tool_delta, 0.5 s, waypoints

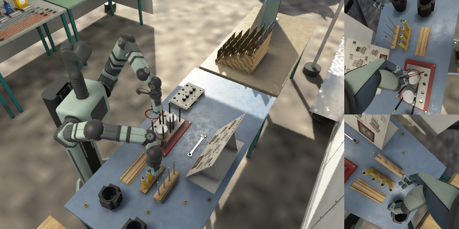R -121 1146 713, -50 67 55, 46 75 -48, 52, tips 12 7 104, 20 72 105, 5 72 105, -8 34 55. L -123 1108 1053, -26 84 48, -37 -54 76, 0, tips 13 -35 103, 20 -41 105, 5 -43 104, -8 -35 49. Base. Camera 1428, -1 74 68, 100 1 0

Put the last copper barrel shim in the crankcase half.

R501500500500500500501t500500501i500500500m500500500r500500499 L397559517479522471500t501497499i499501500m500500500r500500500 B500500500
